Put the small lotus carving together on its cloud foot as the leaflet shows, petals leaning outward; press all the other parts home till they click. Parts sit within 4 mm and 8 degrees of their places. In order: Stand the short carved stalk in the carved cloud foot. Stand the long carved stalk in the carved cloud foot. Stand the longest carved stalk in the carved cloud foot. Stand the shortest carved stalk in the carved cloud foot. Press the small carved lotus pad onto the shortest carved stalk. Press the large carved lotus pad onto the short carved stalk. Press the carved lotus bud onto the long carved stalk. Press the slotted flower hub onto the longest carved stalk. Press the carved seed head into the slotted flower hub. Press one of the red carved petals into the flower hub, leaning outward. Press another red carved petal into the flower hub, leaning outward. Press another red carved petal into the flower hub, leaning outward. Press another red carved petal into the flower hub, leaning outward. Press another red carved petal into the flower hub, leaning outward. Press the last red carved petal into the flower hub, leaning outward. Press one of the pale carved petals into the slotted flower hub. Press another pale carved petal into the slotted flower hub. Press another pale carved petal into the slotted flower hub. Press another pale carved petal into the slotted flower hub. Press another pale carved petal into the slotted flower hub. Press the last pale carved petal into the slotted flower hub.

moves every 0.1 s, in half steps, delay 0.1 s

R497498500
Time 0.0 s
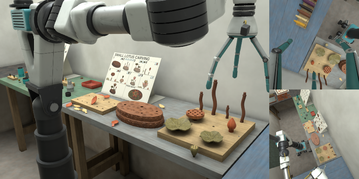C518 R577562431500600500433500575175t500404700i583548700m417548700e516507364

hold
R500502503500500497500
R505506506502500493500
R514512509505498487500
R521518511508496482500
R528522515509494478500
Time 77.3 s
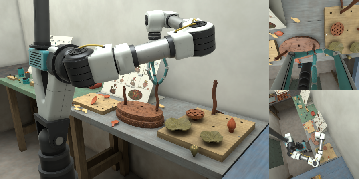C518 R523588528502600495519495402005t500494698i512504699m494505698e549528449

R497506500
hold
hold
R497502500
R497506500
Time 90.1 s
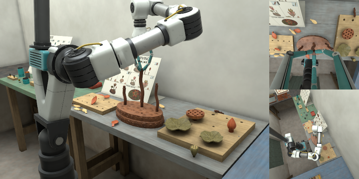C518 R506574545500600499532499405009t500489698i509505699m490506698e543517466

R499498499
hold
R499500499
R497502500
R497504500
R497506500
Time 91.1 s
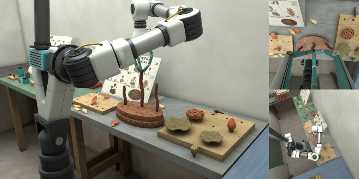C518 R506576545500600499532499405009t500489698i509505699m490506698e543518466

R497514500
R496514501
R496514501
R494512500
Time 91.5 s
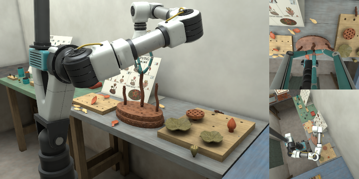C518 R507578545500600499532499405009t500489698i509505699m490506698e543519466

R496510498
R497508500
R497504500
hold
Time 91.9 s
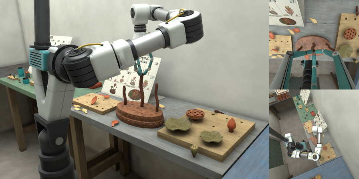C518 R506580545500600499532499405009t500489698i509505699m490506698e544520466

hold
R497502500
R497504500m518488492
R497508500
R497512500
hold
R500510500499500499500
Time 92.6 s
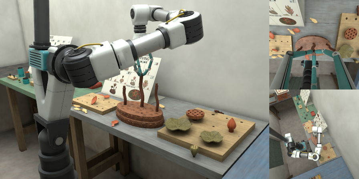C518 R506581545500600500532500405009t500488698i509504699m490505698e544521466

R500510500
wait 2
Rt500507498i491494497m509494497
R500506500t500499500i500500501m500500501
R500500500i501500500m499500500
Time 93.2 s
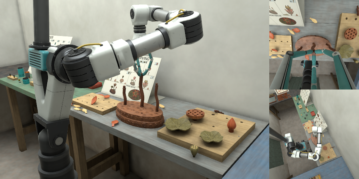C518 R506581545501600499532499405009t500488698i509504699m490505698e544521466

R504492499501502499500t500499500i501501500m499501500
R517480495503510494500t500499500i501501500m499501500
R536476489509518489500i501501500
R566490480516532482500m501500499
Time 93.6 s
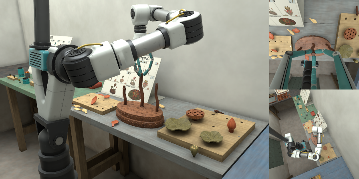C518 R507580545501600500531499405014t500485699i510505699m486507699e544520465

R592512472523546478500i502501500
R613538466529554476500i503502500m499501500
R623556465534558474500t500499501e521524390
R625568464538560476500
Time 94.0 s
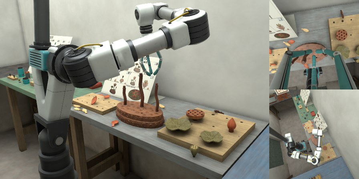C518 R521581542513599509510508401015t500485699i512506699m487507698e546520454

R625572464539560477500m499501501
R625576464542558480500i501501501
R625580464545556481500
R623582465547552483500
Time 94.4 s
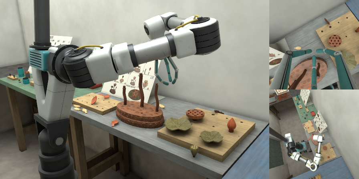C518 R544592537531592523479530407019t500484700i514507699m486508700e549526436

R623582465550550486500t500499500
R623584465551550488500e491566402
R623584465553548489500e487564409
R619582466554544491500e483560420
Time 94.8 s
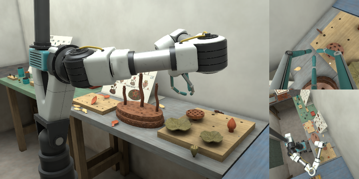C518 R566605532546581535457555428020t500483700i514508700m486508700e549537420

R613578469553538492500
R594570475546530493500
R573558484534522496500
R545542496521514497500
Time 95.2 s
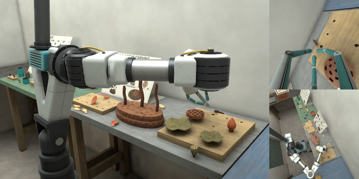C518 R586618528559568545446574459020t500483700i514508700m486508700e546546409

R528528504
R514518506
R508512506
hold
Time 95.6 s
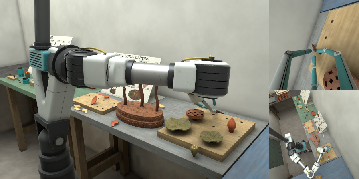C518 R593624528562563547445578469020t500483700i514508700m486508700e546551408

hold
hold
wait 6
R497500503
R498504504
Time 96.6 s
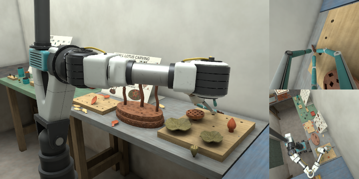C518 R593624528562563547445578469020t500483700i514508700m486508700e546551409

R500508506
R503510506
R503510506
R504508507
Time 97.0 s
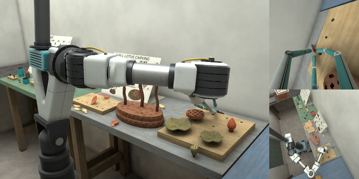C518 R594626529562563547445578469020t500483700i514508700m486508700e547551410

R507508507
R507508507
R507508507
R504506507
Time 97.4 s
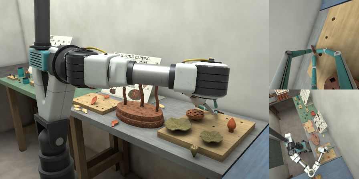C518 R595628530562563547445578469020t500483700i514508700m486508700e547552411

R505504506
R504504504
R503502503
hold
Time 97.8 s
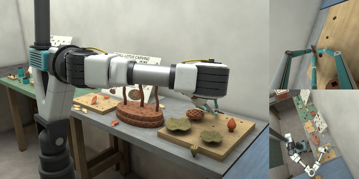C518 R596629531562563547445578469020t500483700i514508700m486508700e547553412

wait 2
Rt500505500i495497500m504498500
Rt500506500m505497500
Rt500506500i494497500m505497500
Rt500506500i494497500m505497500
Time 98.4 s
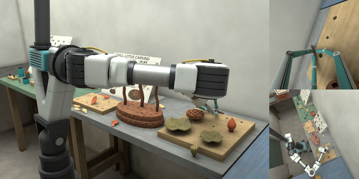C518 R597629531562563547445578469012t500487700i511506700m489506700e547553412

Rt500506500i494497500m505497500
Rt500506499i499499499m501500499
Rt500504498i493496497m507497497
Rt500507497i487493494m512493495
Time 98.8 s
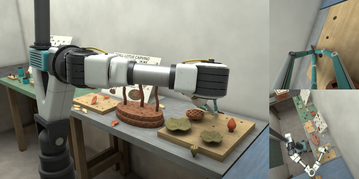C518 R597629531562563547445578469006t500492700i508505701m491505701e547553412

Rt500508496i484491493m515491494
Rm514492494
hold
Ri486493494m514494494
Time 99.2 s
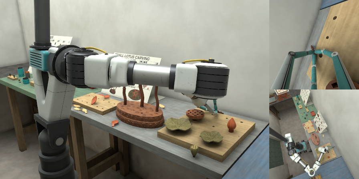C518 R597629531562563547445578469003t500493699i507504700m491504700e547553412

hold
hold
R497496500
R497492500
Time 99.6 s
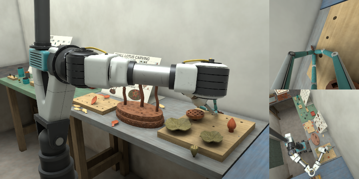C518 R597629531562563547445578469003t500493699i508504700m492504699e547553412

R497486500
R497480500499500501500e500486497
R497472503
R497466503497500506500
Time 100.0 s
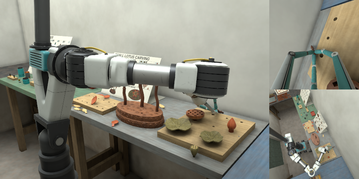C518 R597627531562563547445577469003t500493699i508504700m492504699e547552412

R497462503495500507500
R499458501493500510500i485494494
R499460501493500510500
R500460503491500511500
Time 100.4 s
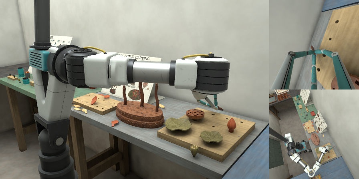C518 R597621531559567545441574466003t500493699i507504700m492504699e548548412

R499468501493498510500
R499472501494498508500
R497482500
R497488500
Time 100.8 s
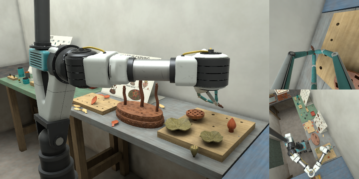C518 R596617531555572543438570463003t500493699i507504700m492504699e548546413

hold
hold
hold
R489486500496498498500
R475474499490492498500
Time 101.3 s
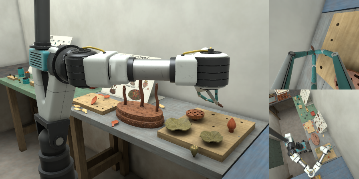C518 R596616531555572542438569463003t500493699i507504700m492504699e548546413

R449450498478482496500e500468506
R424430497466472496500
R400412497456462494500
R384402495449456495500t500507498i484494494m514495495
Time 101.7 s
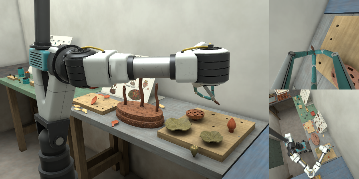C518 R590610530553575539442566452003t500493699i507504700m492504699e548542414

R377398497445450496500
R373394495443448498500
R371394496445444499500
R373394495448444502500e492424559
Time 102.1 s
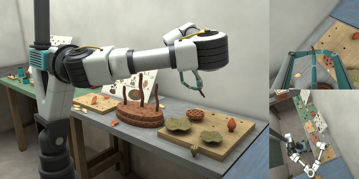C518 R571595529546584530461549422003t500493699i507504700m492505700e548532420

R371394494447442505500
R371396494449442506500
R373394495452440509500
R373396495453440511500
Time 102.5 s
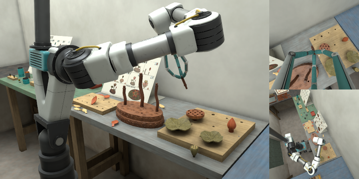C518 R550578527537591517489523403003t500494699i507504700m492505700e547519430

R373402495456440514500e476434571
R373418495457440515500e466424567
R381458495461442514500e468436557
R393504496465446516500e473452550
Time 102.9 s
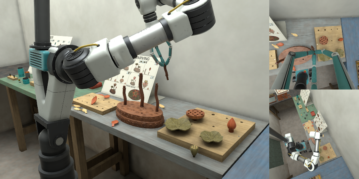C518 R529563526527596505522498403003t500494699i507504700m491505700e543507442

R411562498473456514500e491492546
R427604497477462513500e504520545
R436634496481468512500
R445642496484472512500
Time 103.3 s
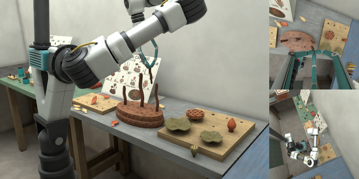C518 R513569525520598494548485414003t500494699i507504700m491505700e540503451

R453638497488478511500
R463624499491484508500
R475598499496490504500e513544523
R486572499
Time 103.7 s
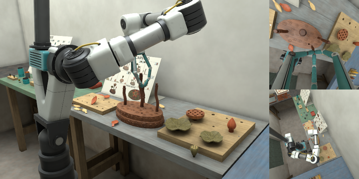C518 R505592524516598488561481423003t500494699i507504700m491505700e543512459

R493544498t500506498i484495493m515494494
R496526498
hold
hold
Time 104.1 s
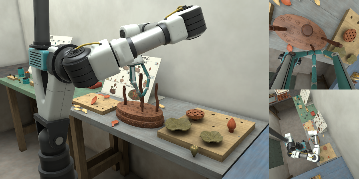C518 R504601524515598488563481424003t500493699i507505700m491505700e544516461

hold
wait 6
R497500503500500503500
R497500503501500504500
R498502504503500506500
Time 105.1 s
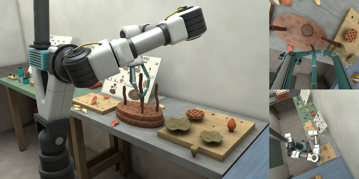C518 R504602524514598488563482424003t500493699i507505700m491505700e544517461

R498500504503500506500
R497500503
hold
hold
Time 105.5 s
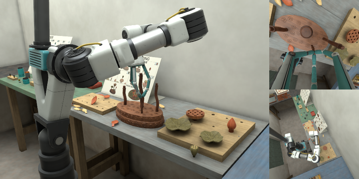C518 R504602524511599489563484424003t500493699i507505700m491505700e545518460

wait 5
R497500503
hold
hold
R497502500
R497504500
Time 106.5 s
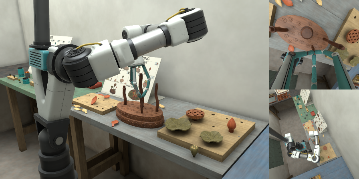C518 R504602525511599489563485424003t500493699i507505700m491505700e545518460

R497506500
R497506500t500505498i484495494m516494493
R497508500
R497510500
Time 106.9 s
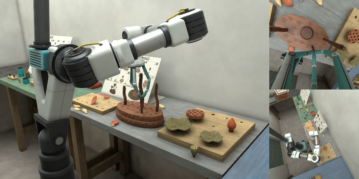C518 R504604525511599489563485424004t500493699i507505700m492505699e545519460

R497514500
R497514500
R497514500
R497514500
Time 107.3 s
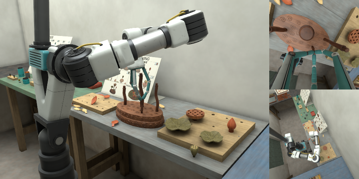C518 R504606525511599489563484424004t500493699i507505700m492505699e545520460

R497514500
R497512500
R497510500
hold
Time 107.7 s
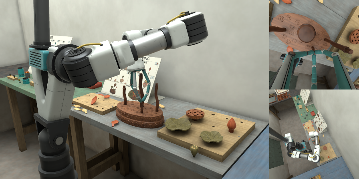C518 R504608525511599489563485424004t500493699i507505700m492505699e545521461

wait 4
R497502500
R497506500
R497510500
R497512500
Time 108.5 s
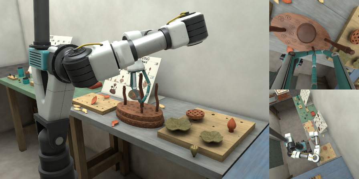C518 R504609525511599489563485424003t500493699i507505700m492505699e545521461

R497512500
hold
hold
Rt500502499i492497497m508497497
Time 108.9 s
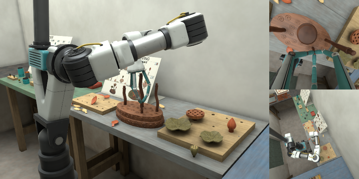C518 R504609525512599490563485424003t500494698i507505700m492505699e545522461

R497506500t500499500i499500500m500500501
R497498500i501500500m499500500
R499484499t500498500i501501500m498501500
R505464490501506501500t500498500
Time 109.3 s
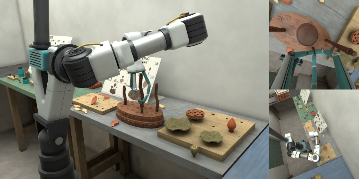C518 R504610525511599489563484424006t500493698i509506700m491506699e545522461

R518450478503512500500t500497500i502501500m498501500
R543452455506526500500t500494500i505502499m496502500
R568464432508538500500t500494501i505502500e513496373
R591488410511550500500e516518341
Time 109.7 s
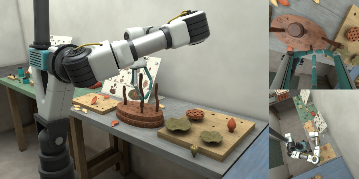C518 R507604522510599490559486420013t500488698i511507700m488507699e546520455

R606506397513558502500e505532323
R612520391513562502500e496544319
R613524390511564503500t500499500
R613526390511564503500
